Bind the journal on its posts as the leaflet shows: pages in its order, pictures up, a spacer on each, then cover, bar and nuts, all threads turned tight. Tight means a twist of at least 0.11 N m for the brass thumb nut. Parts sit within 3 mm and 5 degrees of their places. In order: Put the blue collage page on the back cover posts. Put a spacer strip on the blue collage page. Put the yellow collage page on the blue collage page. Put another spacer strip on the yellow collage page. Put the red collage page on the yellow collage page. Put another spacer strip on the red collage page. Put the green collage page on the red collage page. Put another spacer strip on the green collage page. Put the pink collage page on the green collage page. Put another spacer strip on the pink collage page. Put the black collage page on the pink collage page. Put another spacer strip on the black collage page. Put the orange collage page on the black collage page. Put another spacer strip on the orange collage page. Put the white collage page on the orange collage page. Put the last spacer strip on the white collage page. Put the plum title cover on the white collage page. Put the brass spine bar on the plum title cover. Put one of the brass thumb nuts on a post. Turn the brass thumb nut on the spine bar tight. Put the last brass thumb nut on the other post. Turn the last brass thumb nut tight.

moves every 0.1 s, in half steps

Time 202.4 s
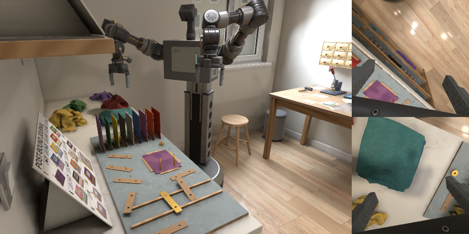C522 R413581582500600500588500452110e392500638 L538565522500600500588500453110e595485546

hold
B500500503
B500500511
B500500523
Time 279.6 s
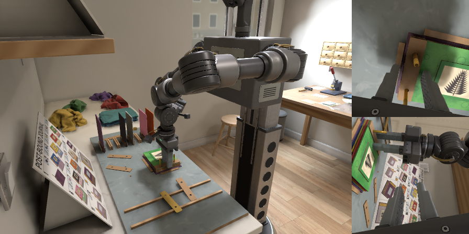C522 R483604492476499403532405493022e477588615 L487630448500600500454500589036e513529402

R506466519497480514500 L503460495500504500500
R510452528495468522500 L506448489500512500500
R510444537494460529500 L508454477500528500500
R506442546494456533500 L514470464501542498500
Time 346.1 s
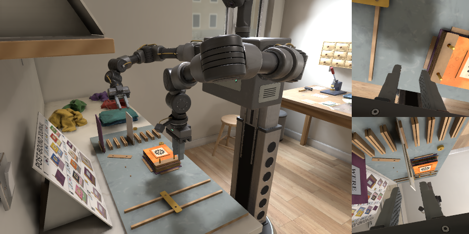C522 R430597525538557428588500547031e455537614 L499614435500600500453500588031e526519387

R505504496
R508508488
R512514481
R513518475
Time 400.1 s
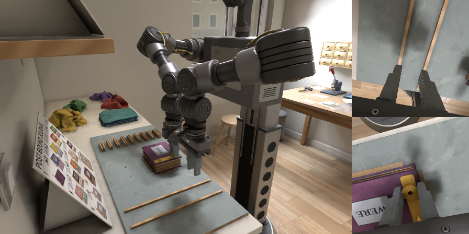C522 R495622451500600500544500410023e473514495 L511609403500600500453500588029e552515367

R500500500500558500500
R500500500500596500500
R500500500500614500500
R500500500500614500500
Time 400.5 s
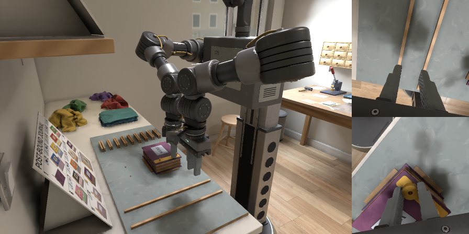C522 R494622451500600500490500400023e471519496 L511609403500600500453500588029e552515367

R502500501500614500500
R502500501500616500500
R502500501500616500500
R500500500500614500500
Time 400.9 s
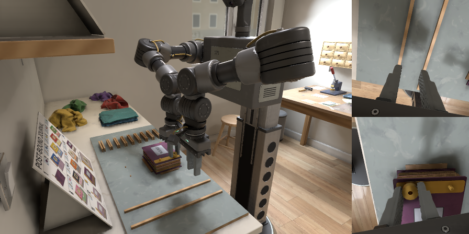C522 R494622451500600500416500446023e468525498 L511609403500600500453500588029e552515367

R500500500500614500500
R500500500499616502500e495516504 Le501500498
R500500500500616500500e499504502
R500500500500616500500e500496500
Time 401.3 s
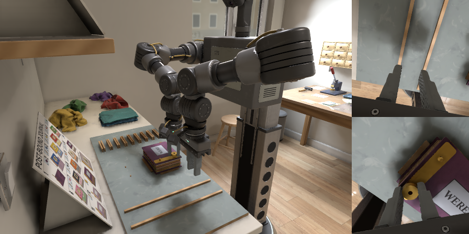C522 R495622451500600500403500524023e467529499 L511609403500600500453500588029e553516366

R500500500499616502500e500502500
R500500500500614500500e500504500 Le500496500
R500500500500614500500e500500500
R500500500500614500500e501500498 Le500502500
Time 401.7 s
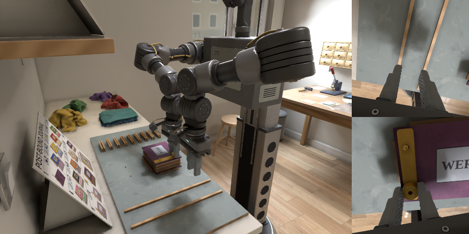C522 R494622451500600500442500582023e466529499 L511609403500600500453500588029e553515367

R500500500500614500500e500498500
R499500502500616500500e500504500 Le500500500
R499500502502616501500e501500498
R499500502500616500500e501502498 Le500500500
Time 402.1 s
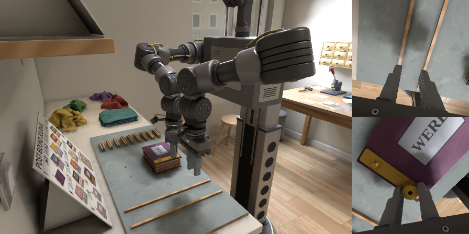C522 R494622451500600500519500598023e466529499 L511609403500600500453500588029e553516366

R499500502500614500500e503492499
R499502502500614500500
R499502502500614500500e504496497
R499502502500614500500
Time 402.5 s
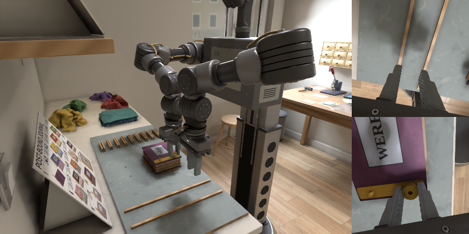C522 R494622451500600500589500546023e466529499 L511609403500600500453500588029e553516366

R501502503500616500500e502498496 Le497496501
R502500501500616500500e500504500
R502502501501616498500
R502502501501600498500e496516503
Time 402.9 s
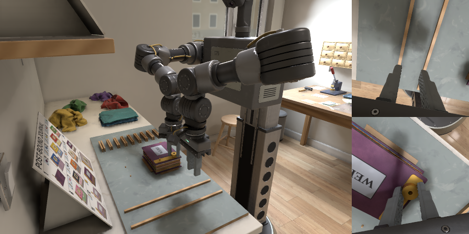C522 R494622451500600500594500466023e466530499 L511609403500600500453500588029e553516366

R502500501500556500500
R502500501500518500500
hold
hold
R502500501500500500510
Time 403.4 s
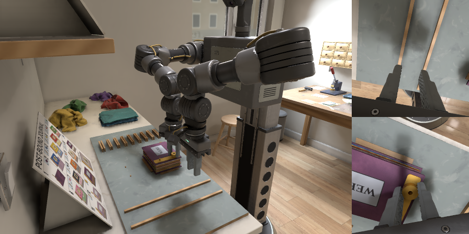C522 R494622451500600500588500452023e466531499 L511609403500600500453500588029e552516366

R502500501500500500508
hold
hold
R500500500500496500500
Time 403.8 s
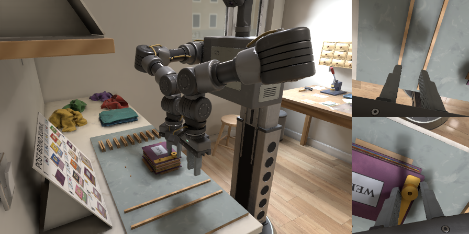C522 R495623451500600500588500453031e466531499 L511609403500600500453500588029e552516366

R499500502500462500500
R499500502500418500500
R500500500500390500500
R500500500500382500500
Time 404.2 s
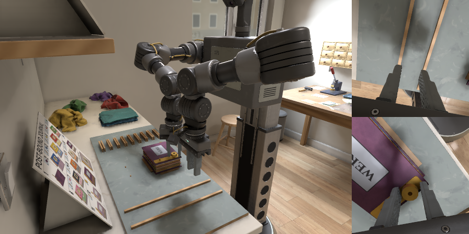C522 R494623451500600500600500498031e467528499 L511609403500600500453500588029e552516366

R500498500500384500500e511466492
R500498500500384500500
R499500502500382500500
R499500502500382500500e514470491
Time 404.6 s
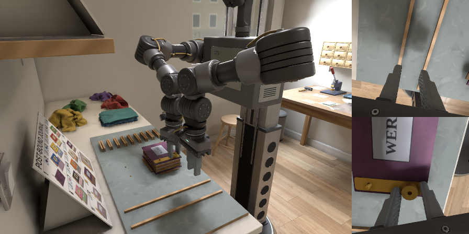C522 R495623451500600500570500572031e469522497 L511609403500600500453500588029e552516366

R499500502500382500500
R500498500500382500500e510482494
R500500500500382500500
R500500500500384500500e500502500
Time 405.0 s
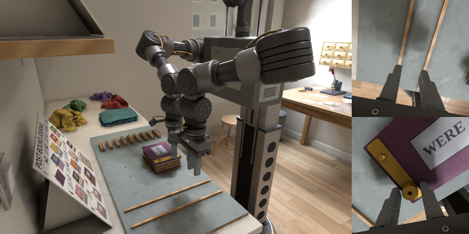C522 R494623451500600500483500599031e471518496 L511609403500600500453500588029e552516366

R500500500500382500500
R500500500500382500500e496502503
R500498500500382500500e496500503
R500500500500382500500e496502503
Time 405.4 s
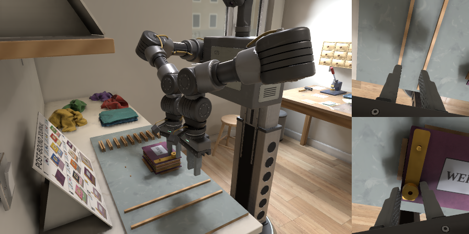C522 R494623451500600500416500555031e471518496 L511609403500600500453500588029e552516366

R500500500500382500500e500498500
R502500501500380500500e500500500
R502500501500382500500e496504503
R500500500500382500500
